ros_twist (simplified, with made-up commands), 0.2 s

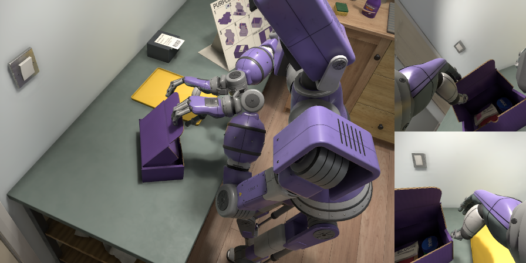R 420 -201 134, 58 37 -73, 79 -48 38, 55, tips 15 11 124, 21 82 125, 4 80 126, -12 81 122. L 374 -52 205, 56 10 -82, -81 -15 -57, 32, tips 15 -23 125, 21 -70 126, 4 -70 125, -12 -71 122. Base. Camera 281 682 994, 4 -66 -75, -99 -15 8

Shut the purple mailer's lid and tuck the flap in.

right_twist: {linear: {x: 0.044, y: -0.050, z: 0.032}, angular: {x: -0.64, y: 0.29, z: 0.27}}
right_gripper: {position: 0.085}
right_thumb: {thumb_x: 0.002, thumb_y: -0.047, thumb_z: 0.001}
right_index: {index_x: 0.000, index_y: 0.055, index_z: 0.000}
right_middle: {middle_x: 0.000, middle_y: 0.062, middle_z: 0.001}
right_ring: {ring_x: 0.000, ring_y: 0.052, ring_z: 0.001}
left_twist: {linear: {x: 0.000, y: 0.000, z: 0.000}, angular: {x: 0.00, y: 0.00, z: 0.00}}
left_gripper: {position: 0.031}
left_thumb: {thumb_x: 0.000, thumb_y: 0.000, thumb_z: 0.000}
left_index: {index_x: 0.000, index_y: 0.000, index_z: 0.000}
left_middle: {middle_x: 0.000, middle_y: 0.000, middle_z: 0.000}
left_ring: {ring_x: 0.000, ring_y: 0.000, ring_z: 0.000}
cmd_vel: {linear: {x: 0.000, y: 0.000}, angular: {z: 0.00}}
